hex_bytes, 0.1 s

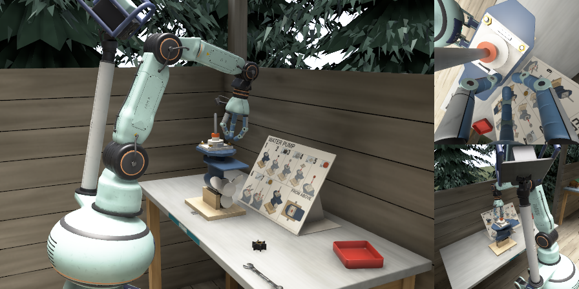R 54 300 1661, -20 98 -1, 83 18 53, 20, tips 0 -18 147, 16 10 147, -15 9 147. Base. Camera 1313, 0 20 98, 100 0 0

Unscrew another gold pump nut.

86D8057F67FF7A4A41DC4800800800800800800800800800800800800
